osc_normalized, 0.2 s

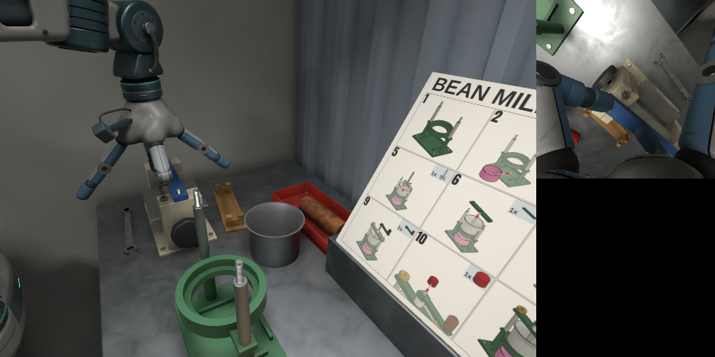R 456 8 150, 0 0 -100, 8 100 0, 42, tips 0 -31 128, 124 0 138, 0 30 128, -124 0 138. Base. Camera 366 -527 431, 45 75 -48, 85 -52 -2

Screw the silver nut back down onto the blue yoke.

[-0.003, 0.001, -0.007, 0.000, 0.000, -0.004, 0.52, 0.000, 0.028, 0.001, 0.000, 0.000, 0.000, 0.000, -0.030, 0.000, 0.000, 0.000, 0.000, 0.000, 0.000, 0.000]
